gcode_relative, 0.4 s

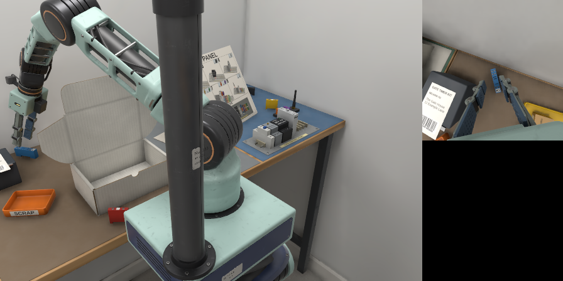R 723 201 82, 34 24 -91, 59 -81 0, 38. Base. Camera -419 376 617, 67 -56 -49, -65 -76 0

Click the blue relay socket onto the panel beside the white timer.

G91 G1 X1.3 Y1.0 Z-3.9 A0.1 B0.1 C0.3 S38.4
